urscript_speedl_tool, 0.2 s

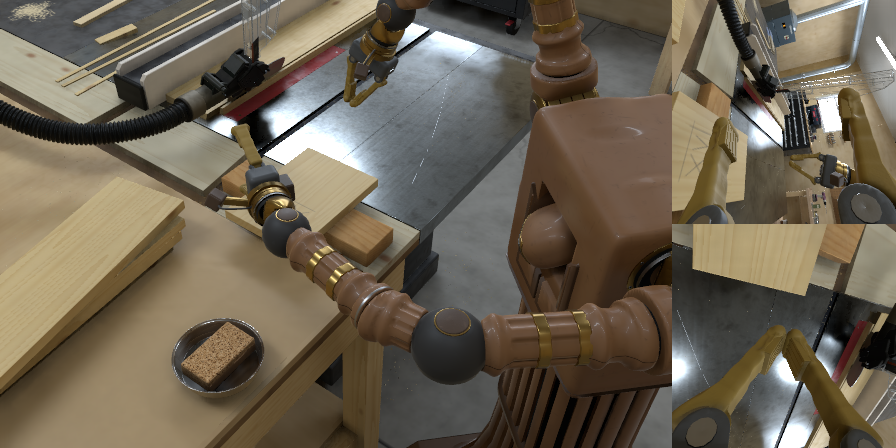R 27 768 1220, -36 93 9, -74 -34 57, 0. L -159 714 943, -38 7 92, -3 -100 6, 100. Camera 1833, -1 67 74, 100 1 0

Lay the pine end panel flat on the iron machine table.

speedl(in_tool([-0.009, -0.034, 0.092, 0.00, 0.00, 0.00]), a=5) # right
rq_move(255) # right
speedl(in_tool([0.000, -0.093, 0.006, 0.00, 0.00, 0.00]), a=5) # left
rq_move(0) # left
